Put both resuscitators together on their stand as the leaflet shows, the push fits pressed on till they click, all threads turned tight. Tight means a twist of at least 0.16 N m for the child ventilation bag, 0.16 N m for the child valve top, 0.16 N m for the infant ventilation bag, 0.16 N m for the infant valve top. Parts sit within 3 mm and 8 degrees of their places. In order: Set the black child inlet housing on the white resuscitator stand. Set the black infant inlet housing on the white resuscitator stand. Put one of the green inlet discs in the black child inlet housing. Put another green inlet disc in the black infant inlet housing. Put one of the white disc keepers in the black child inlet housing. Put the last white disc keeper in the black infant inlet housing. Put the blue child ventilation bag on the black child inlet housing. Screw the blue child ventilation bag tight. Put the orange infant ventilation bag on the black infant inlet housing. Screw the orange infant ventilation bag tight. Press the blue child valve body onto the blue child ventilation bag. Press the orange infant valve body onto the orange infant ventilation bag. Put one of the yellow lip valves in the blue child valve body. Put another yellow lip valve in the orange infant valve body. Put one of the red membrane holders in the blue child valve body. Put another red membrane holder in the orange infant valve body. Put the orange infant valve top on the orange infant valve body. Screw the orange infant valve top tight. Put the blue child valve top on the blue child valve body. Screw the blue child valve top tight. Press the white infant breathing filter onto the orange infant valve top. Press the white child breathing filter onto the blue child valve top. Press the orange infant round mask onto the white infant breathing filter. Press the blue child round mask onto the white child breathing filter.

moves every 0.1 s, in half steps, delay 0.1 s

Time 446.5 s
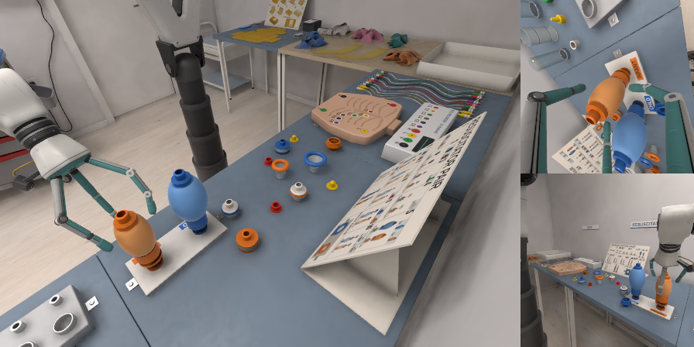C542 R429596325547583471514525596096t500446700i547528700m453527699e331479376

R512494496475402551500
R512496496478398549500
R511496495481396546500
R512498496483394545500
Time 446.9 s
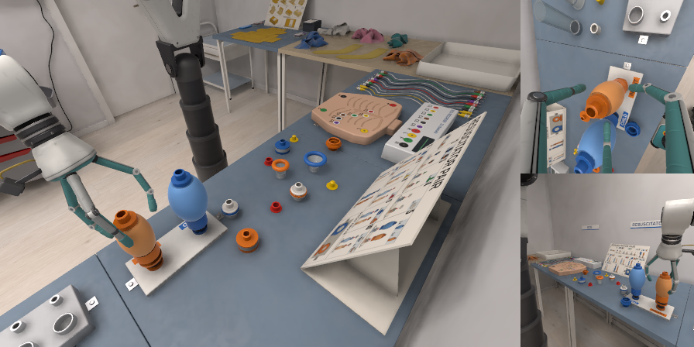C542 R430596325534592482452534581096t500446700i547528700m453527699e334485373

R509500495487392540500
R510502497491392540500t500501500i499499500m502499501
R509504495495394539500t500504500i496497500m505498501
R510506497500400536500
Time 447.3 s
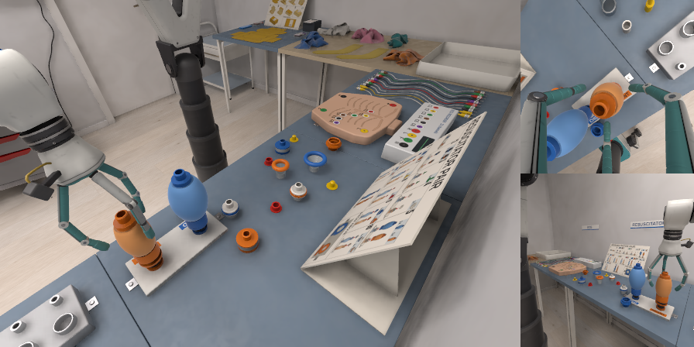C542 R430597324519598492408521533094t500446700i546527700m454526700e339496368

R510506497503418532500t500505500i496497500m504498500
R509508500507440528500t500505500i496498500m504497500
R505506502506464520500t500505500i496498500m504497500
Rt500505500i496498500m504497500
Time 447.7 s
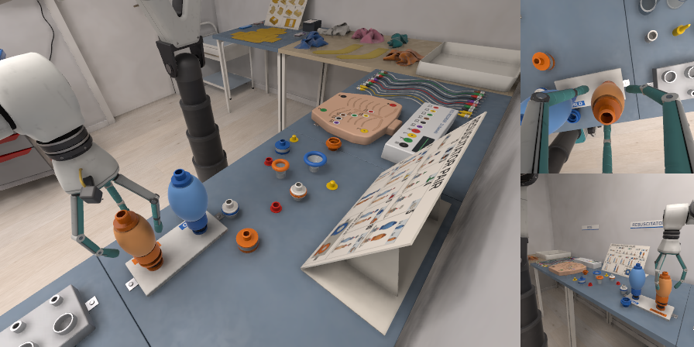C542 R431599324503600499401503489081t500453700i541524700m459523700e348509363

Rt500505500i496497500m505498500
Rt500505500i496497500m505498500
Rt500505500i495497500m505497500
Rt500505500i495498500m505497500
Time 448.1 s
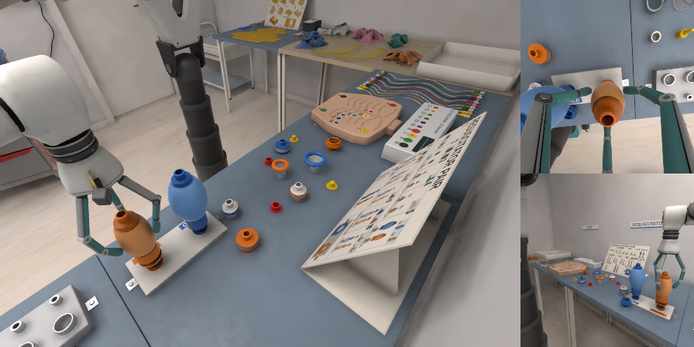C542 R431599324500600500401500484069t500459700i536521700m465521700e351511362

Rt500506500i495497500m505497500
Rt500506500i499500500m505497500
R499498503t500502499i497498499m503498499
R499500503t500506498i491495498m508495498
Rt500511497i484491496m514491496
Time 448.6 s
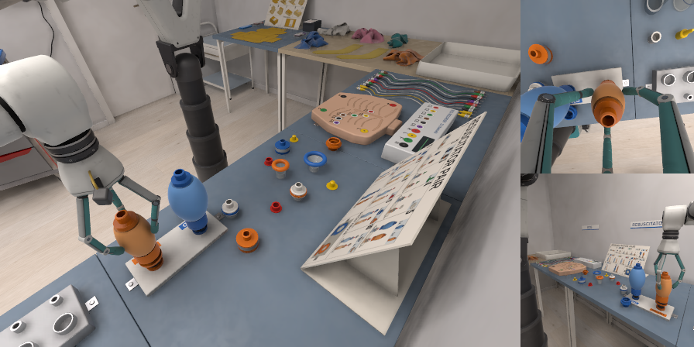C542 R431599324500600500401500484062t500463700i534520700m469518700e351511362

Rt500514497i482490496m517490496
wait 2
R499498503500544500500
R499498503500588500500
R499498503500620500500
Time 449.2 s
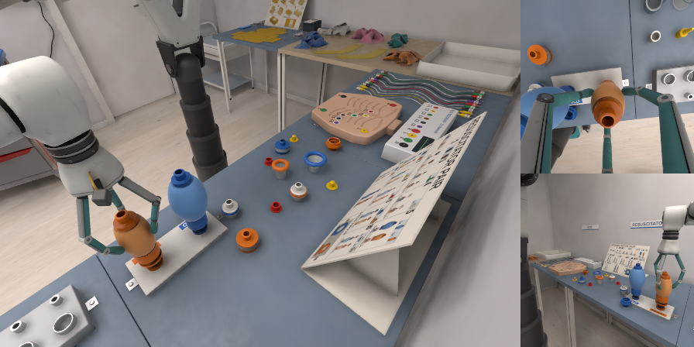C542 R431600323500600500401500489060t500464699i533519699m470518699e351511362

R499498503501632502500
R497498504501634502500
R497498504500636500500
R497498504498636501500
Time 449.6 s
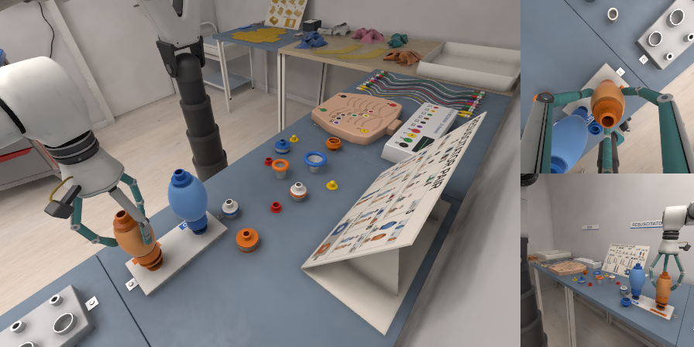C542 R431600323500600500419500558060t500464699i533518699m470518700e351512362

R497498504498636501500
R498498505501636502500
R498498505501636502500
R498498505500636500500e500500500
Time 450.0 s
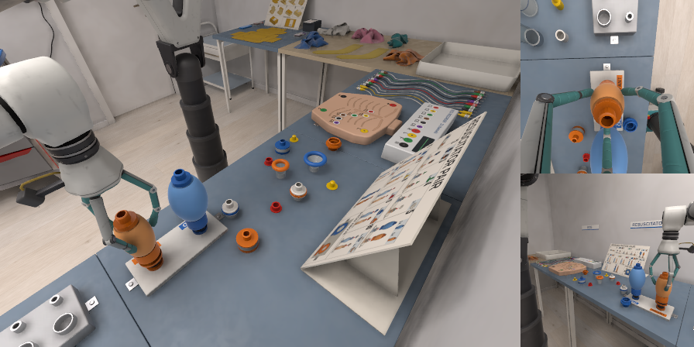C542 R431600323500600500484500599060t500463699i532518699m469517700e351512362

R498498505500636500500
R498498505500634500500
R498498505500634500500
R498498505501636502500i485491497m518492496
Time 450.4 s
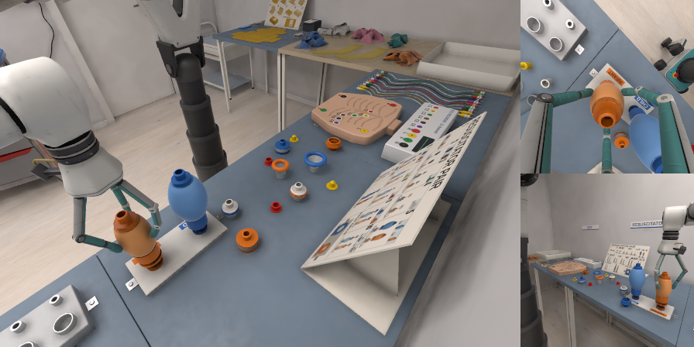C542 R431600323500600500559500580060t500464699i532519699m469517700e351512362

R498498505501636502500
R498498505500636500500
R499498507500628500500t500510499i489493498m514493497
R499498507500592500500t500503499i496497499m504497499
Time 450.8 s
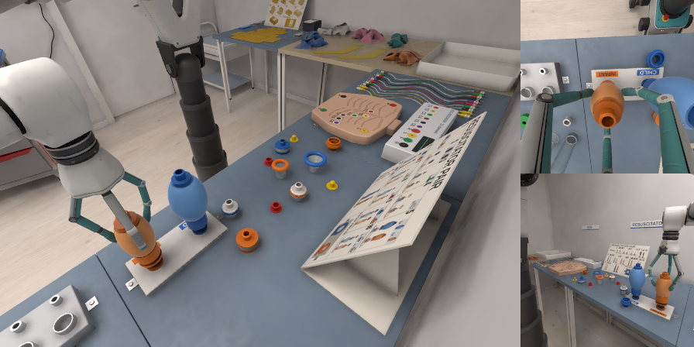C542 R431600323500600500599500514060t500464699i532519699m469518700e351513362

R501498506502542499500t500499500i500500499m499499500
R501498506500474500500t500498500i501500500m499500500
R500498504500416500500t500498500i501501500m499500500
R500498504500380500500t500497500i502501500m499501500
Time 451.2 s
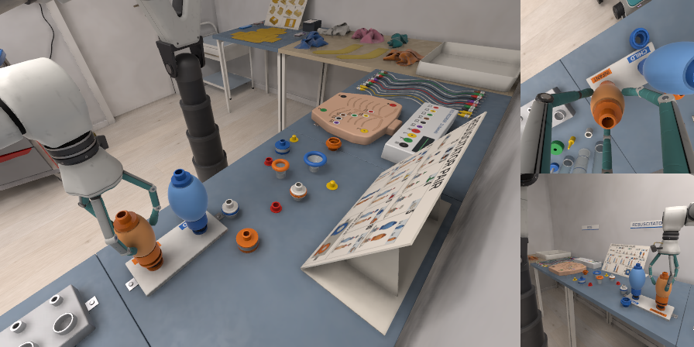C542 R431600323500600500598500481063t500463699i533520699m466518700e351513362

R502496504500364500500t500495500i504502500m497503500
R502496504500360500500m497504499
R501496502500360500500
R499498503500360500500m499501500
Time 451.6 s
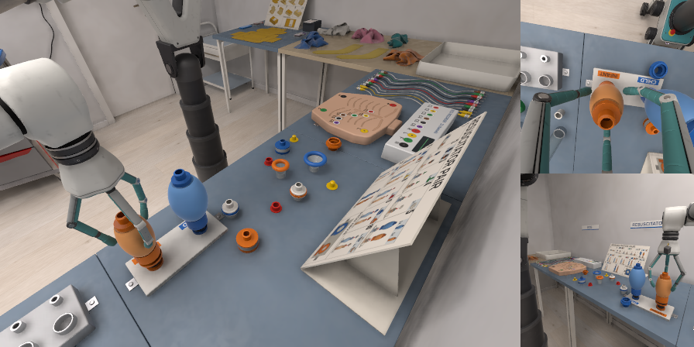C542 R431600324500600500586500552072t500458699i536522699m463521700e351513362

R499498503500360500500
R499498503500358500500
R501496502500358500500t500499500m501499500
R501496502499360498500t500499501
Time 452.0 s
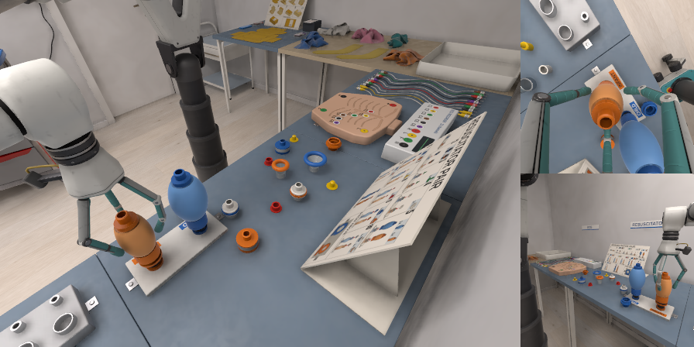C542 R430600324500600500520500598074t500458699i537522699m462522700e351513362

R501496502499360498500e499490498
R499496503499360498500
R500498504498360501500
R500498504500360500500
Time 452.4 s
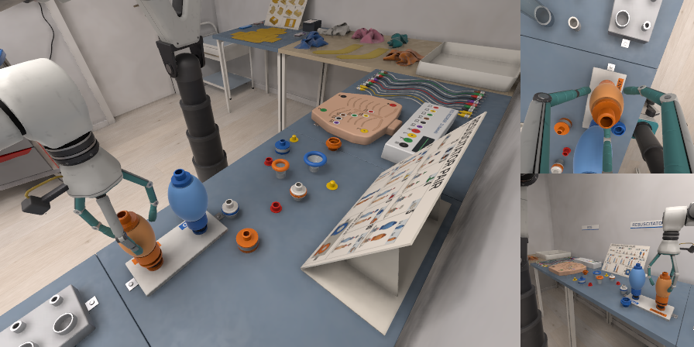C542 R431600323500600500442500581074t500457700i537522699m462522699e351512362

R500498504500358500500
R501496502500358500500
R501496502499360498500
R501496502499360498500
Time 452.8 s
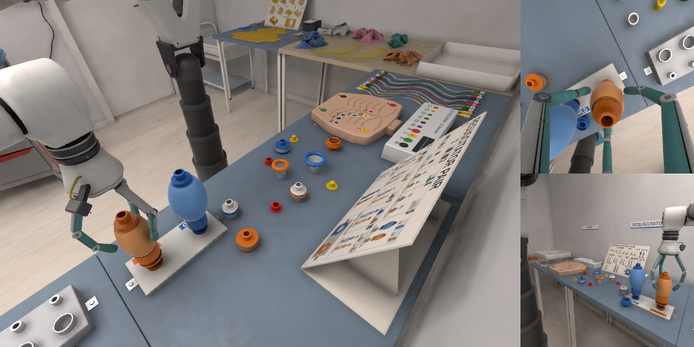C542 R430600323500600500401500513074t500457700i537522699m462522699e352511361

R500498504500360500500
R500498504500358500500
R500498504500358500500
R501496502500360500500
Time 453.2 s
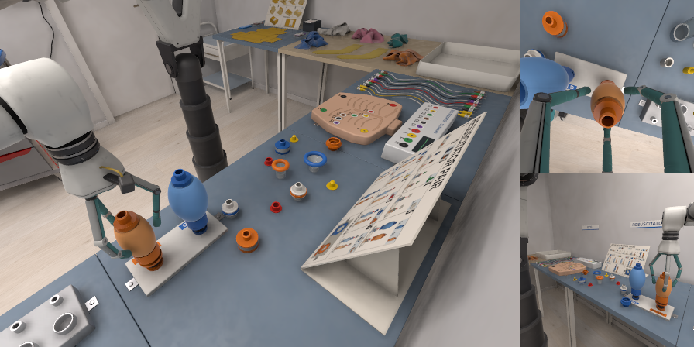C542 R431600323500600500423500436074t500457700i537522699m462522699e351511361

R499496503500360500500
R499496503500360500500
R500498504500360500500t500503500i498498500m502499500
R500498504500360500500t500505500i496497500m504497500
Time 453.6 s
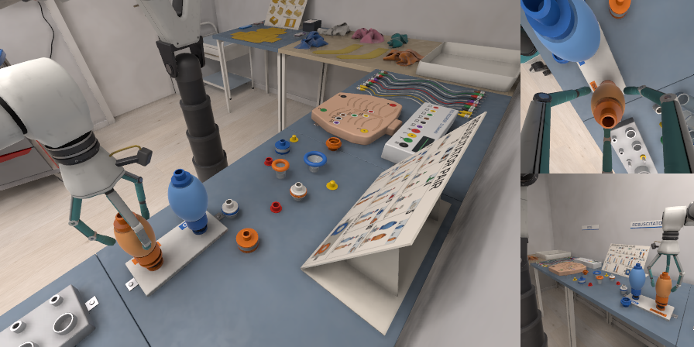C542 R430600323500600500494500400074t500457700i537522699m462522699e351511361

R500498504500366500500t500505500
R501496502500404500500t500506500i496498500m504498500
R501496502500448500500t500506500i496498500m504498500
Rt500506500i501500500m505498500
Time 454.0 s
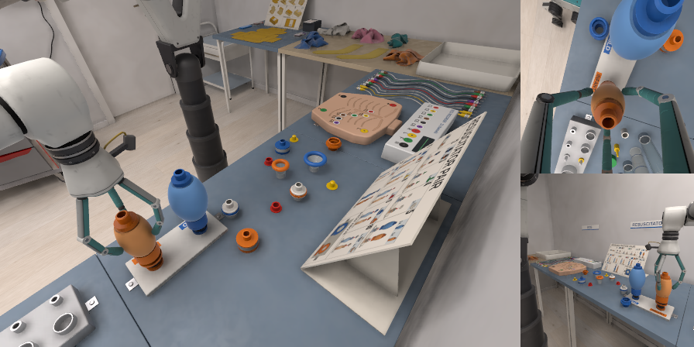C542 R431600323500600500564500423064t500463700i534520699m466519700e351510361

Rt500504499i496497499m504498499
Rt500508498i490493498m510494498
Rt500513496i483490496m516491496
R500498504500524500500m517491496
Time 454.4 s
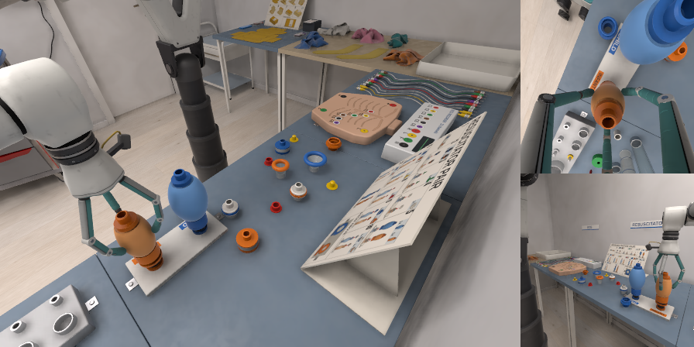C542 R431600323500600500570500429061t500465700i532519699m467518699e351511361

R500498504500568500500t500513497
R500498504500608500500
R501498502500630500500t500512498i484492497m516490497
R501498502500638500500i483492497
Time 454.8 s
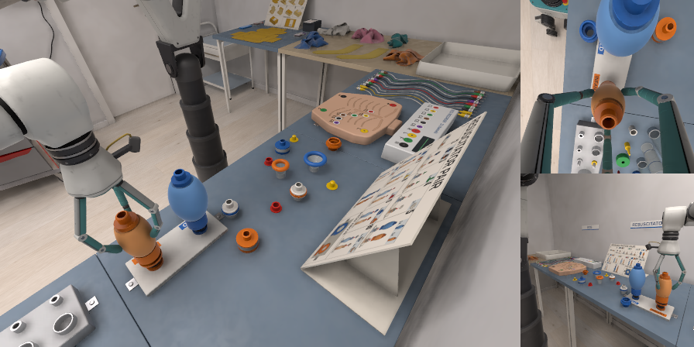C542 R431600324500600500536500407060t500466699i532518699m468519699e351511361

R499498503500640500500
R499498503500642500500
R499498503500642500500
R499498503500640500500e500498500
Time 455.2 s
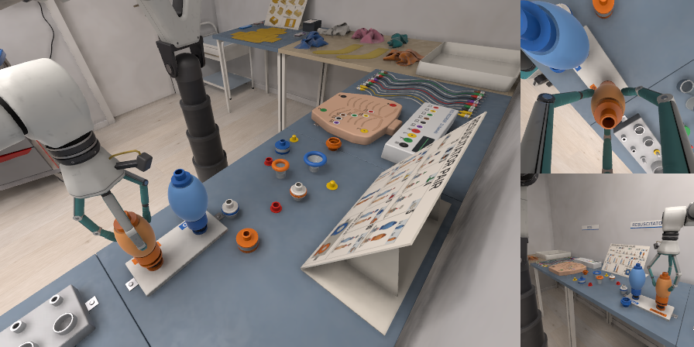C542 R431600323500600500457500410060t500465699i532518699m468519699e351511362

R499498503500640500500
R497498504500640500500
R497498504500642500500i482493496m515490496
R497498504500642500500
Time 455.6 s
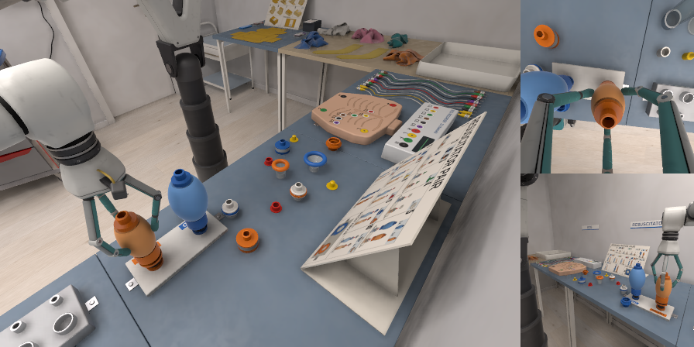C542 R431600323500600500405500470060t500465699i533518699m468518699e351511362

R497498504501642502500
R498498505500640500500
R498498505500640500500
R498498505500640500500
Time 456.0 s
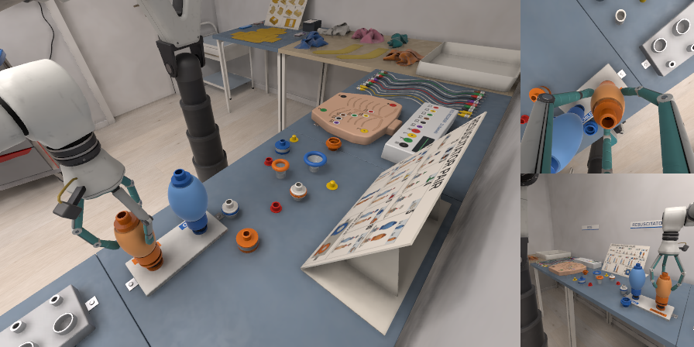C542 R431600323500600500413500549060t500464699i532518699m468518699e352512362

R498498505500640500500
R498498505500640500500i483495497m515491497
R498498505500642500500
R499498507500642500500
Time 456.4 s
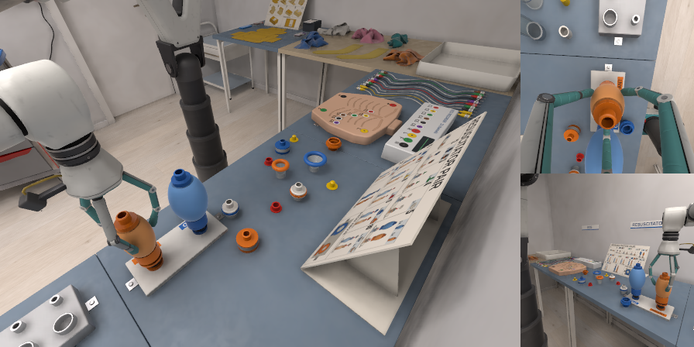C542 R431601323500600500477500597060t500464699i531518699m467517699e351512362

R501498506500642500500
R501498506500640500500i485493497m517492496e499496498
R501498506500640500500
R501498506500640500500
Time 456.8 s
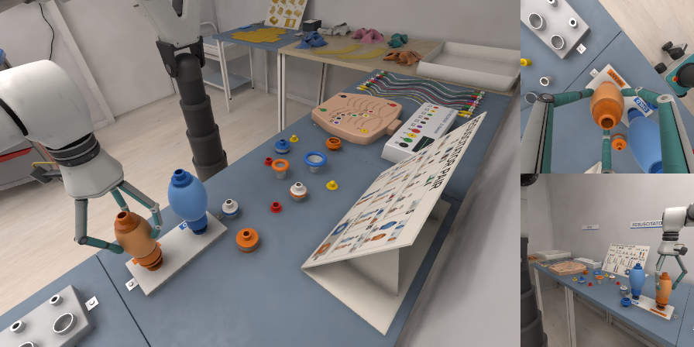C542 R430601323500600500556500583060t500465699i531519699m467517699e351513362

R501498506500640500500
R500498504500640500500
R502498504500640500500
R502498504500618500500t500506499i493496499m509496499
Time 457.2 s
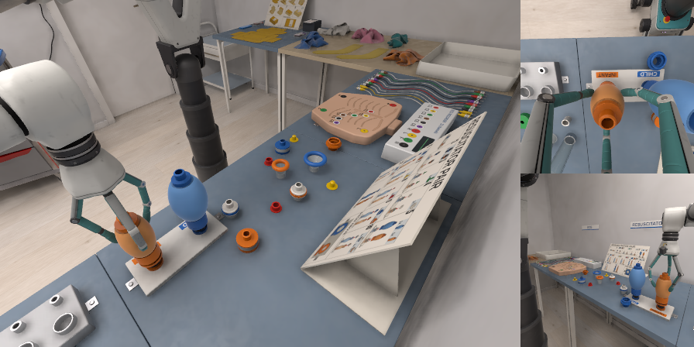C542 R430601323500600500599500516060t500465699i531519699m467518699e351513362

R502498504500574500500t500499500i500499500m500499500
R500498504500510500500t500499500i501500500m499500500
R499498503500442500500t500498500i501501500m498500500
R499496503500394500500t500498500i501501500m499501500
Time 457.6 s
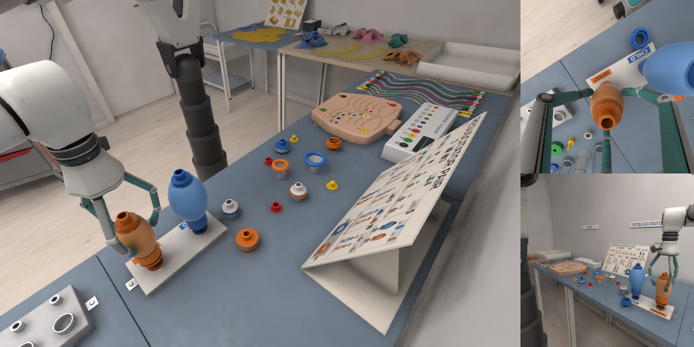C542 R431601324500600500598500481063t500463699i532519699m465518700e351513362

R501496502500370500500t500497500i502502500m499502500
R501496502500362500500t500495500i504502500m497504500
R501498502500360500500i504502500m498503500
R499498503500360500500t500497500
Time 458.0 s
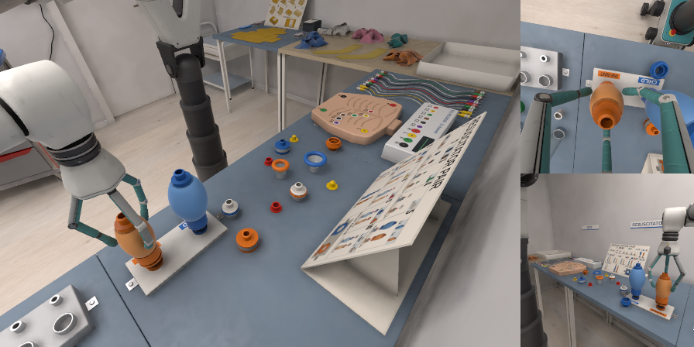C542 R431601323500600500585500552071t500459699i535521699m462521700e351513362

R499498503500360500500
R499496503500360500500
R502496504500360500500
R502496504499360498500
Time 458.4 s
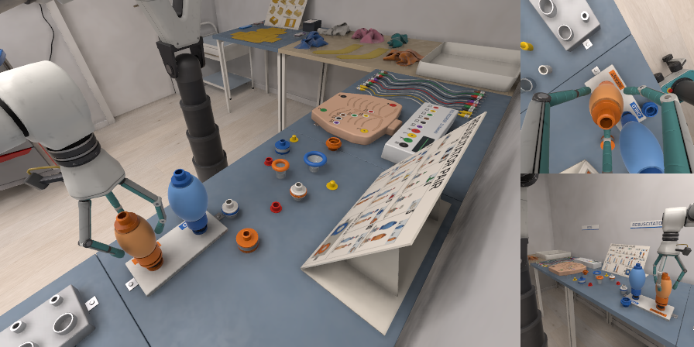C542 R430601323500600500520500598074t500457699i537522699m462522700e352513362

R500496504499358498500
R499496503500358500500
R499498503500358500500
R501498502500360500500
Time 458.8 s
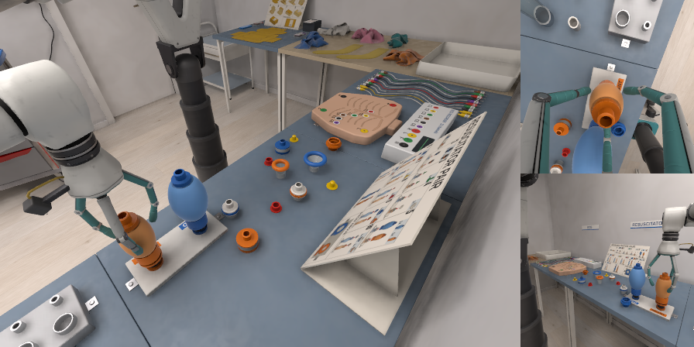C542 R430601324500600500442500581074t500457699i537522699m462522700e351512362

R501498502500360500500
R500496504499360498500
R500496504500360500500
R500496504500360500500
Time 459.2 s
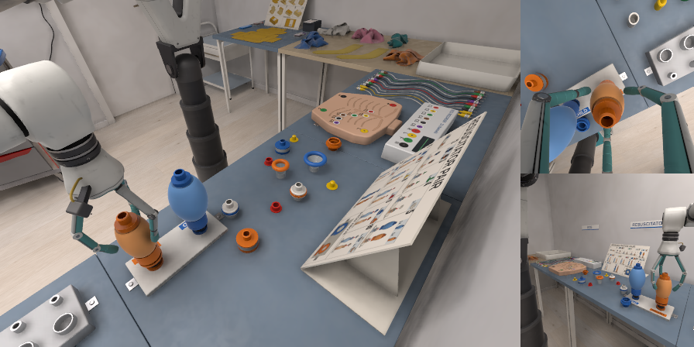C542 R431601323500600500401500513074t500457699i537522699m462522700e352512362

R499498503500360500500
R501498502500358500500
R499498503500358500500
R500496504500360500500
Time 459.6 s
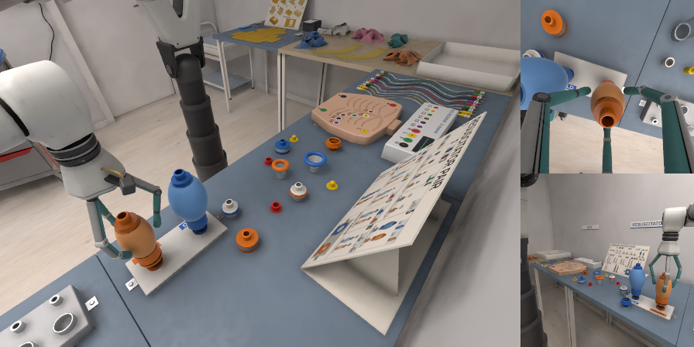C542 R430601323500600500423500436074t500457699i537522699m462522700e352512361

R500496504500360500500
R501496502500360500500
R501498502500358500500
R501498502500360500500t500505500i496497500m504498500
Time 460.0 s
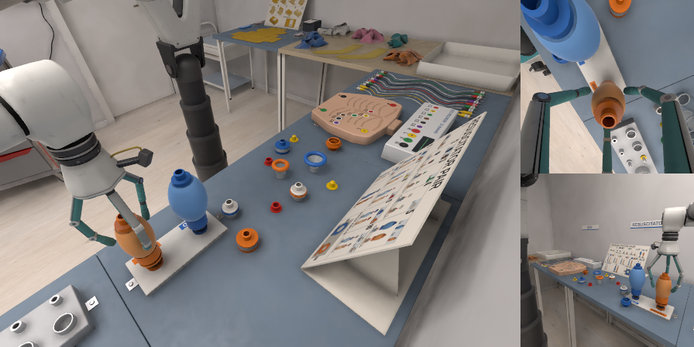C542 R430601323500600500494500400074t500457699i537522699m462522700e351511361

R500498504502360499500
R500496504500384500500t500505500m504498500
R500496504500426500500t500505500i496498500m504497500
Rt500505500i500500501m504497500
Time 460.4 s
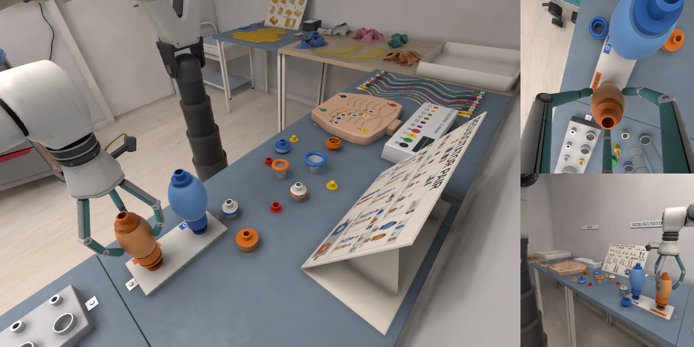C542 R431601323500600500564500423064t500462699i533520699m466520700e351511361

Rt500500501i501500500m501500500
Rt500504499i494496499m507497499
Rt500509498i488492497m513494497
R501498502500508500500t500513497i483490496m518491496
R501498502500546500500e500496500
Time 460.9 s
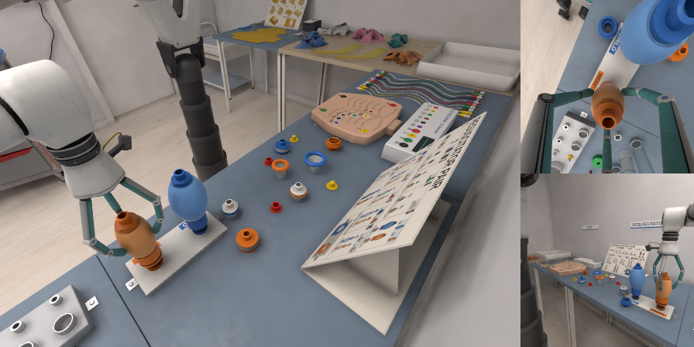C542 R431601323500600500570500429061t500465699i532519699m467519700e351511361

R499498503500590500500
R502498504500622500500i484492497
R501498502500636500500i483493497m515490497
R499498503500640500500
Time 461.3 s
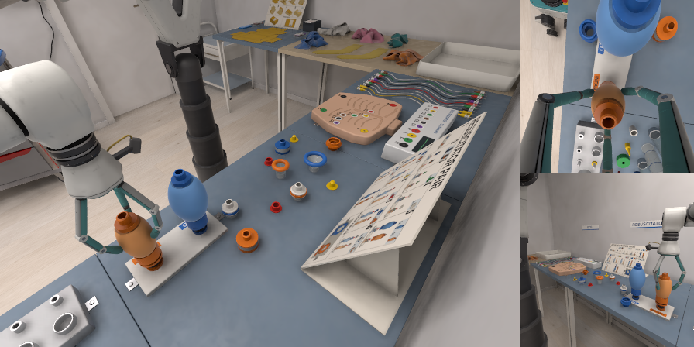C542 R431601324500600500536500407060t500465699i533518699m468519699e352511361

R499498503500640500500
R499498503500640500500
R499498503500640500500
R499498503500640500500
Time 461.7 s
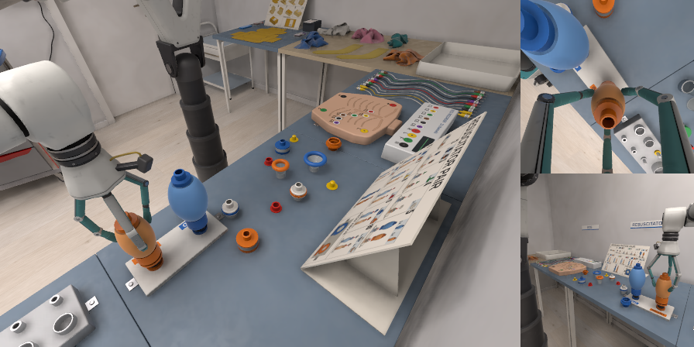C542 R431601324500600500457500410060t500465699i532518699m468519699e352511361

R497498504500642500500
R497498504501642502500
R497498504501642502500
R497498504501640502500
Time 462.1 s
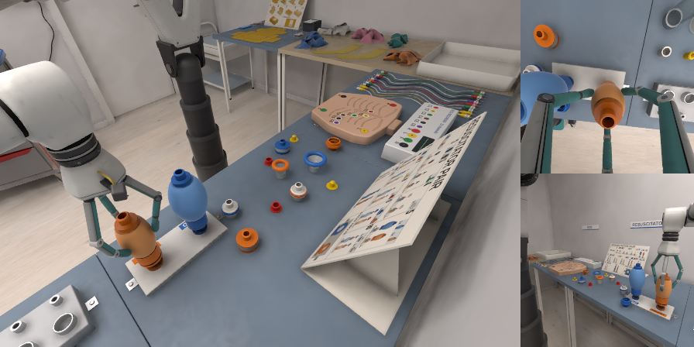C542 R431601323501600500405501470060t500465699i533518699m468518699e351512362

R497498504500640500500i482494497
R496498506500640500500
R496498506500640500500
R498498505501640502500
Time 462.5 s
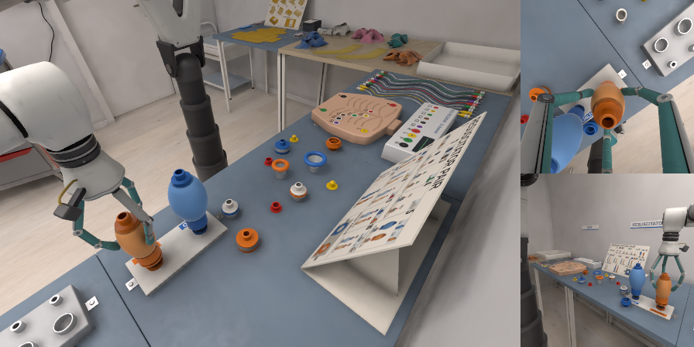C542 R431601323501600500413501549060t500464699i532518699m468518699e351512362

R498498505501640502500e500500500
R499498507501642502500
R499498507500642500500
R499498507500640500500i484495497
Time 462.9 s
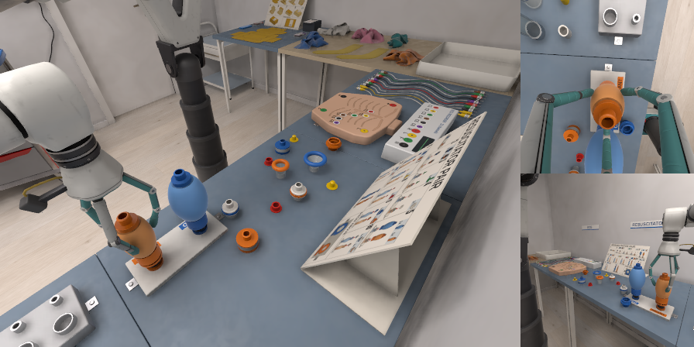C542 R431601323500600500477500597060t500464699i531518699m467517700e351512362

R501498506500640500500
R501498506500640500500
R501498506500640500500
R501498506500640500500
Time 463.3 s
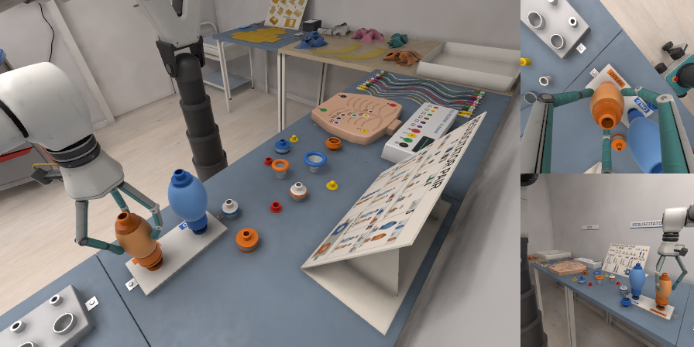C542 R430601323500600500555500583060t500464699i531518699m467517700e351513362

R501498506500642500500
R502498504500642500500i485493497m517492496
R502498504500634500500t500509498i489495498m513494497
R502498504500596500500t500503499i496498499m505498499
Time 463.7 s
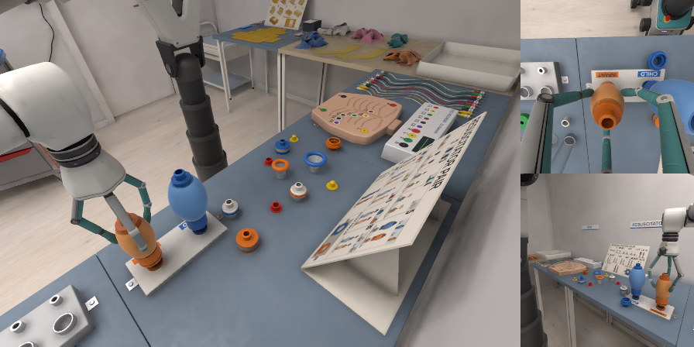C542 R430601323500600500599500516060t500465699i531519699m467518700e351514362

R502498504500544500500t500499500i500501500m499500500
R502498504500474500500t500498500i501501500m499500500
R499498503500416500500t500498500i501501500m498501500
R499498503500378500500t500498500i502501500
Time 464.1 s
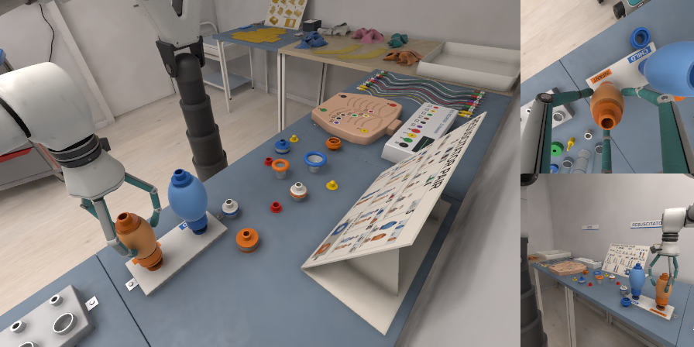C542 R431601323500600500598500481063t500463699i532519699m465518700e351514362

R499496503500364500500t500495500i505502500m496503500
R501496502500360500500m497503500
R501496502500358500500m499502500
R501496502500358500500
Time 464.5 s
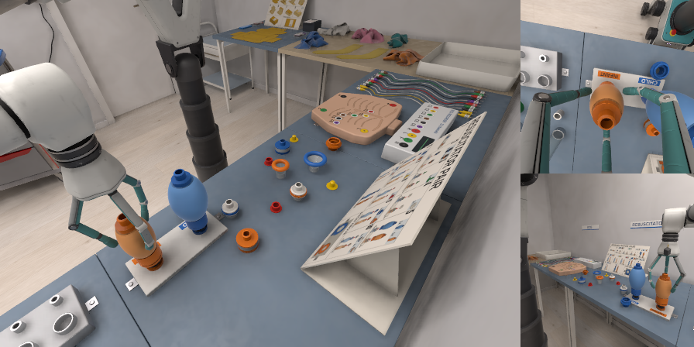C542 R431601323500600500585500552072t500458699i536521699m462521700e351514362

R500498504500358500500t500499501
R500498504500358500500
R500498504500358500500
R499496503500358500500
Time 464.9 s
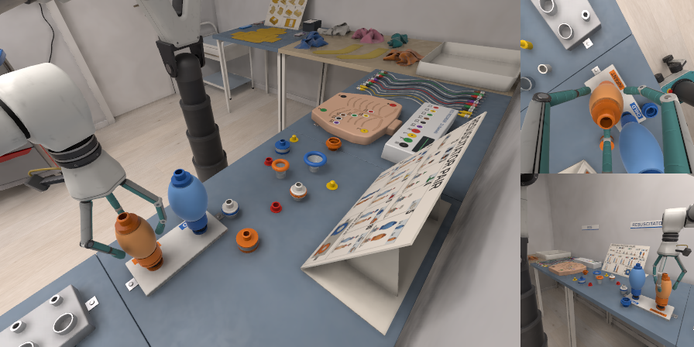C542 R431602324500600500519500598074t500456700i537522699m462522700e352513362

R499496503500358500500
R499496503499358498500
R501498502499360498500
R501498502499360498500
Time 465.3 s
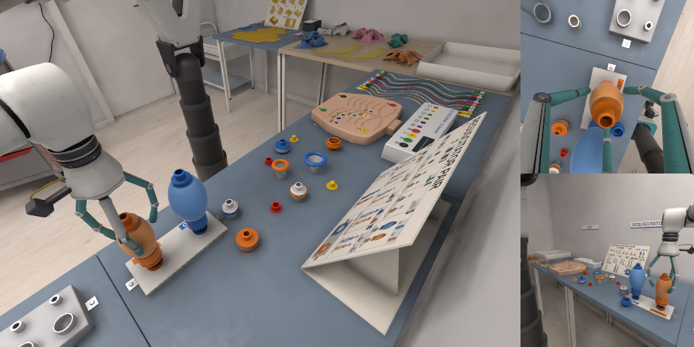C542 R430601324500600500440500580074t500456700i537522699m462522700e352513362

R501496502500358500500
R499496503500358500500e501492497
R500496504500358500500
R499498503500358500500
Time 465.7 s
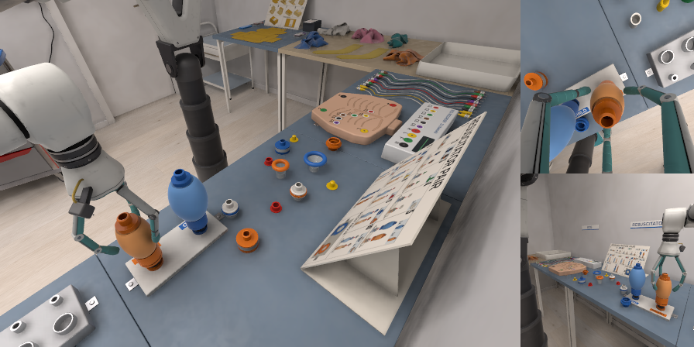C542 R431601323500600500401500510074t500456700i537522699m462522700e352512362

R500498504500358500500
R499498503500358500500
R502496504499358498500t500503500i498498500m503499500
R499496503499358498500t500505500i496497501m505498500
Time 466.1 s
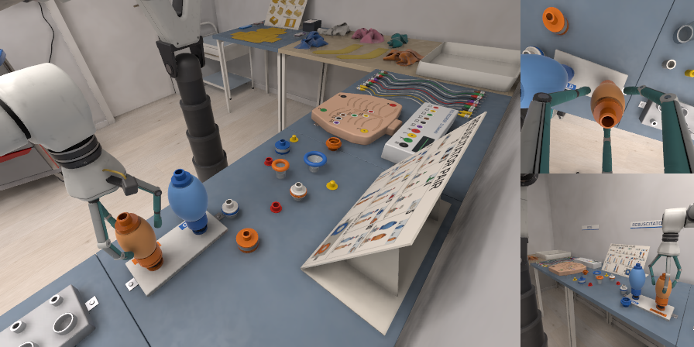C542 R431602323500600500425500434074t500456700i537522699m462522700e352512361

R500496504500366500500t500505500
R500498504500406500500t500505500i496498500m504497500
R502498504500448500500t500506500i500500499m504497500
Rt500506500m504497500
